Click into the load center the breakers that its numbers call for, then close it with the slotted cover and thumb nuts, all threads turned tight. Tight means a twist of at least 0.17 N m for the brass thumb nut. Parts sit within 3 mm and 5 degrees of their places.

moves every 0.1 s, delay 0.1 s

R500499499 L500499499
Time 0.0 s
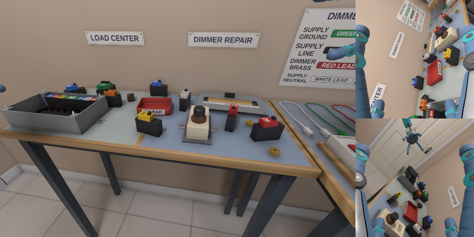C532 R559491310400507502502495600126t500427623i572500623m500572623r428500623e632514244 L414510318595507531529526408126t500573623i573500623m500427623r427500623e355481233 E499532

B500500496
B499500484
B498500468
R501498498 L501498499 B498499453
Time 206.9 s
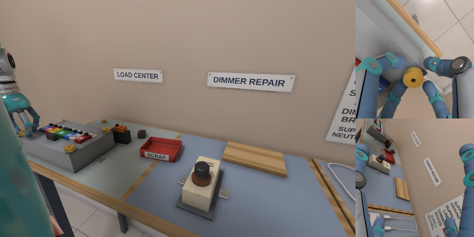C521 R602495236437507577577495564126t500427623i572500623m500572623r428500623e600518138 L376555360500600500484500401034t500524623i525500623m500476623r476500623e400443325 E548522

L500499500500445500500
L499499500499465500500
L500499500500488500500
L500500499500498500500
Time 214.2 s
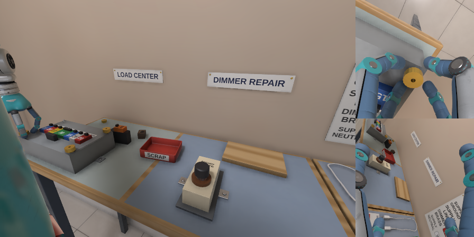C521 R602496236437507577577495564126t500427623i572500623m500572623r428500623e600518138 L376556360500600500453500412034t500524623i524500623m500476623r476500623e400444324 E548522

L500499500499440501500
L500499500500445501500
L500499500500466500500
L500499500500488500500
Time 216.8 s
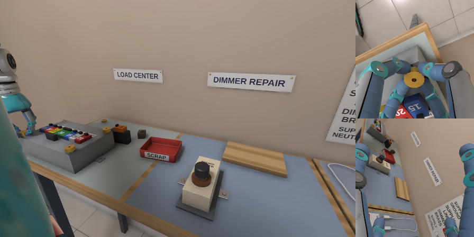C521 R602496236437507577577495564126t500427623i572500623m500572623r428500623e600518137 L376556361500600501405500530018t500515622i516500622m500483622r484500622e397444323 E548522

L500498497500560500500
L499498497500559500500
L499498497500560500500e494501495
L499498497500559500500
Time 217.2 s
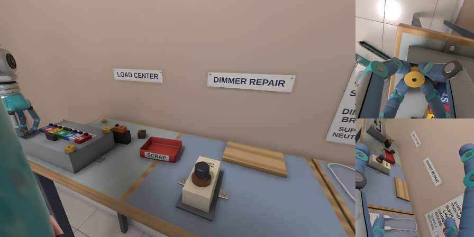C521 R602496236437507577577495564126t500427623i572500623m500572623r428500623e600518137 L376556361500600500464500593019t500515622i516500622m500483622r484500622e395444321 E548522

L499498497500559499500
L499498498500560500500m499512494
L499498498500556500500i489500494m499511494
L499498498500535500500m499511494
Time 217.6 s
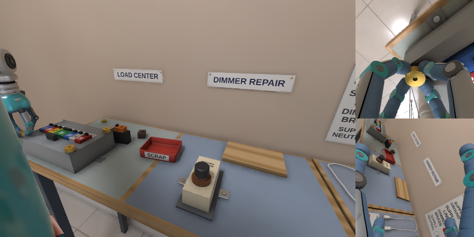C521 R602496236437507577577495564126t500427623i572500623m500572623r428500623e600518137 L376556360500600501549500587019t500516623i516500622m500484622r484500622e394444320 E548522

L499499498500514500500i489501494m498511494r513501494
Lt500488494i488501494m498510495r512501494
L499498498499500500500i488501494m498510495r512501494
Li488501494m498510495r512501494
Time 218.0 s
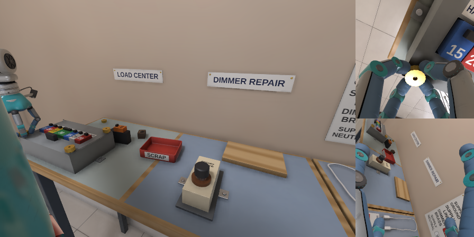C521 R602496236437507577577495564126t500427623i572500623m500572623r428500623e600518137 L376556360500600501567500574019t500517623i516500622m500485622r484500621e394444320 E548522

Li488502494m498510495r512502494
L499499498500500500500t500485492i484502492m498514493r516502492
L499499498500502500500t500477485i473502482m498525483r526502482
L499498498500506500500t500473481i468502476m498531477r532502476
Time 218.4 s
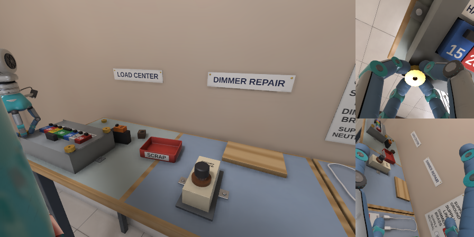C521 R602496236437507577577495564126t500427623i572500623m500572623r428500623e600518137 L376556360500600500568500573018t500516623i516500622m500485621r485500621e394444320 E548522

L498498498500515500500i467502475m498531476r532502476
L498498498500525500500t500473481i468502476m498531477r531502477
L498498498500535500500i468502476m498530477r531502477
L498498498500542500500i468502476m498530477r531502477
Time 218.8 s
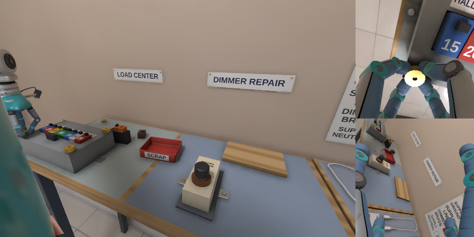C521 R602496236437507577577495564126t500427623i572500623m500572623r428500623e600518137 L376556360500600501585500552017t500516622i516500621m500486621r485500621e393445319 E548522

L499498498500546500500i468503476m498530477r531502477
L498498498500546500500i468503476m498530477r531503477
L498498498499547500500i468503476m498530477r531503477
L499498498499547500500i468503476m498530477r531503477
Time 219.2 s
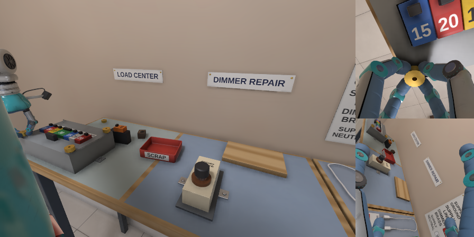C521 R602496236437507577577495564126t500427623i572500623m500572623r428500623e600518137 L376556360500600500599500488017t500515622i516500621m500485621r486500621e392445319 E548522

L499498498500548500500i468503476m498530477r531503477
L498498498500545500500i468503476m498531477r531503477
L498498498500529500500i468503476m498531477r531503477
Li464503473m499532476r528503478
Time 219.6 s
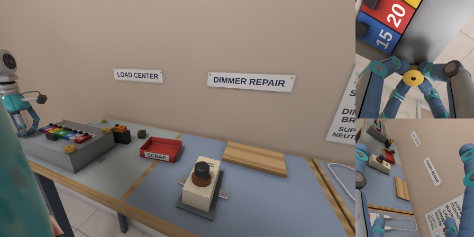C521 R602496236437507577577495564126t500427623i572500623m500572623r428500623e600518138 L376556360500600500572500431016t500513621i519500622m500484622r489500620e392445318 E548522

L500498502500503500500i464503472m499533475r527503479
Li463503472m499532475r527503479
Lt500481487i470502481m499526483r521502485
Lt500493497i489501496m500510496r508501496
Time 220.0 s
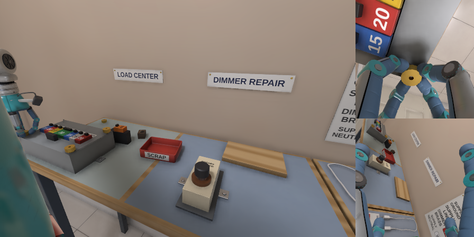C521 R602496236437507577577495564126t500427623i572500623m500572623r428500623e600518138 L376556360500600500569500428016t500513621i519500623m500484622r488500620e392445318 E548522

Lt500501500i501500500m500499500r499500500
Lt500502500i502500500m500498500r498500500
Lt500503500i502500500m500497500r497500500
Lt500503500i503500500m500497500r497500500
Lt500514500i511500500m500487500r485500501
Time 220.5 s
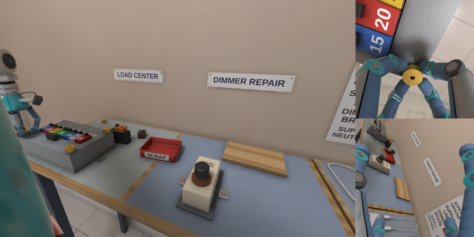C521 R602496236437507577577495564126t500427623i572500623m500572623r428500623e600518138 L376556360500600500569500427024t500518622i522500623m500481622r484500621e392445318 E548522

Lt500517501i513500500m500485501r481500502
Li510500500
hold
Li504500500
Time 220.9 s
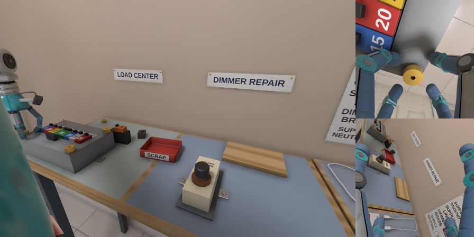C521 R602496236437507577577495564126t500427623i572500623m500572623r428500623e600518138 L376556360500600500569500427054t500534623i532500623m500467623r467500623e392445318 E548522

Li504500500
L500498500i505500501
L500491500
L500482500i505500501e496492489
L499472499i502500500
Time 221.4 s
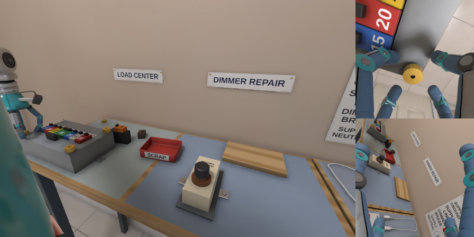C521 R602495236437507577577495564126t500427623i572500623m500572623r428500623e600518138 L376553360500600500569500427055t500534623i535500623m500466623r466500623e391443316 E548522

L499466499i499500500
L499471499
L500480500
L500489501
